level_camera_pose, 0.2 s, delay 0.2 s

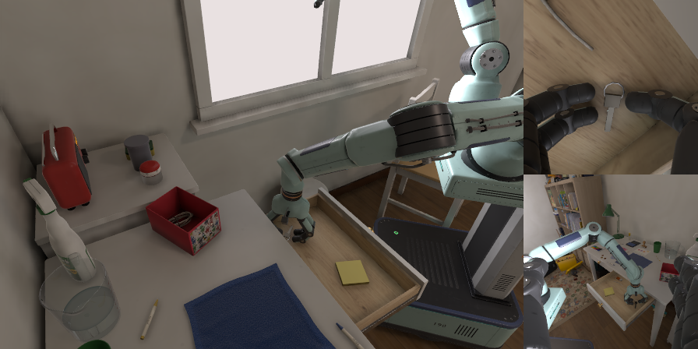R 260 143 1124, -13 21 -97, -97 16 17, 152, tips 0 -92 177, 15 90 178, -15 90 178. L 72 784 712, -3 100 1, -97 -4 24, 32, tips 0 28 159, 15 -26 160, -15 -26 160. Camera 787, -1 60 80, 100 2 0
R565536531487521403403516517152t500500500i500500500m500500500 L518696428497600501403496524032t500500500i500500500m500500500

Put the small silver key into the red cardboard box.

L518696428496600501403496524019t500494500i500507500m500507500
